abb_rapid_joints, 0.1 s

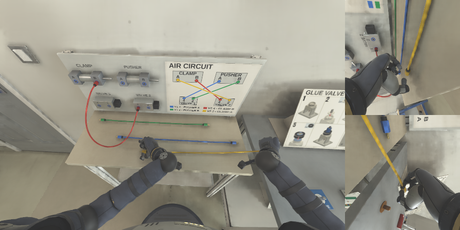R joints -16 43 -10 118 -21 -76 18, 405 -467 52, -3 -76 -64, 100 -4 0, 3, tips 18 34 106, 19 58 108, 6 45 63, -10 43 56, -22 42 51. L joints 8 11 -53 104 -47 -103 23, 418 160 20, 1 77 -64, -100 2 0, 17, tips 17 -24 106, 17 -70 108, 7 -44 74, -10 -40 66, -21 -39 60. Torso joints 794. Base. Camera 127 1 651, 64 1 -77, 2 -100 0
T_ROB_R: MoveAbsJ [-16.1,43.0,-9.6,118.5,-21.0,-75.7,17.9], vmax, fine, tool0;
T_ROB_R: g_MoveTo 3.2;
T_ROB_R: Set_thumb [18.2,33.6,105.9];
T_ROB_R: Set_index [18.6,58.4,107.6];
T_ROB_R: Set_middle [6.2,45.2,62.6];
T_ROB_R: Set_ring [-9.9,42.9,55.6];
T_ROB_R: Set_little [-21.7,41.6,51.2];
T_ROB_L: MoveAbsJ [8.5,11.2,-53.1,104.0,-46.6,-103.1,23.0], vmax, fine, tool0;
T_ROB_L: g_MoveTo 17.4;
T_ROB_L: Set_thumb [16.8,-24.2,106.5];
T_ROB_L: Set_index [16.9,-69.7,108.0];
T_ROB_L: Set_middle [6.6,-43.6,73.8];
T_ROB_L: Set_ring [-9.8,-40.2,65.7];
T_ROB_L: Set_little [-21.0,-38.6,59.8];
Set_torso [794.4];
Set_base [0.0,0.0,0.0];

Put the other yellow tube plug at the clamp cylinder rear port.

T_ROB_R: MoveAbsJ [-16.1,43.0,-9.6,118.6,-21.0,-75.8,17.9], vmax, fine, tool0;
T_ROB_R: g_MoveTo 0.0;
T_ROB_R: Set_thumb [18.2,41.5,101.9];
T_ROB_R: Set_index [20.2,48.4,101.9];
T_ROB_R: Set_middle [6.2,44.4,63.0];
T_ROB_R: Set_ring [-10.0,43.2,55.3];
T_ROB_R: Set_little [-21.3,41.6,51.2];
T_ROB_L: MoveAbsJ [8.0,10.4,-53.2,101.1,-47.1,-101.9,25.4], vmax, fine, tool0;
T_ROB_L: g_MoveTo 17.9;
T_ROB_L: Set_thumb [16.5,-23.8,106.2];
T_ROB_L: Set_middle [6.6,-43.6,73.1];
T_ROB_L: Set_ring [-9.9,-40.8,64.9];
T_ROB_L: Set_little [-20.8,-38.6,59.8];
